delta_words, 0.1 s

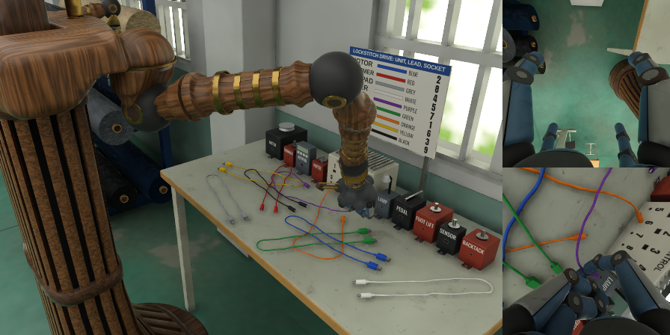R 340 775 1210, 22 85 48, 80 -44 41, 0, tips 0 33 125, 9 -2 163, 0 -30 67, -9 -3 163. L -581 477 1859, 0 100 0, 99 0 -14, 195, tips 0 110 179, 110 0 179, 0 -110 179, -110 0 179. Base. Camera 1640, -1 45 89, 100 2 0

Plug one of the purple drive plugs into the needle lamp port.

R right 13 down 5 ccw 1t500501497i487501490m501520469r514500489 L down 1 away 1 tipaway 0 B500500500
